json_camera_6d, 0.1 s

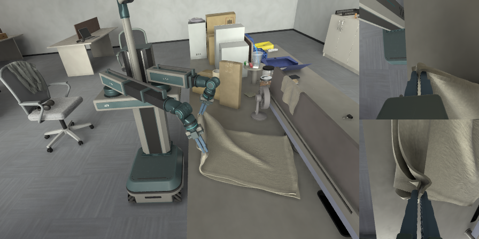R 128 155 1094, 46 82 33, 88 -39 -26, 5. L 141 -46 1412, -22 68 70, 98 19 12, 5. Camera 848, -10 -84 -53
{"right": {"position": [0.128, 0.155, 1.094], "rotation": [0.084, -0.415, 0.906, 0.884, -0.389, -0.260], "gripper": 0.005}, "left": {"position": [0.141, -0.046, 1.412], "rotation": [0.051, -0.709, 0.703, 0.975, 0.187, 0.118], "gripper": 0.005}}

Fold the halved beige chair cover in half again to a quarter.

{"right": {"position": [0.127, 0.152, 1.091], "rotation": [0.086, -0.415, 0.906, 0.884, -0.388, -0.262], "gripper": 0.000}, "left": {"position": [0.142, -0.049, 1.411], "rotation": [0.043, -0.710, 0.703, 0.975, 0.183, 0.125], "gripper": 0.000}}
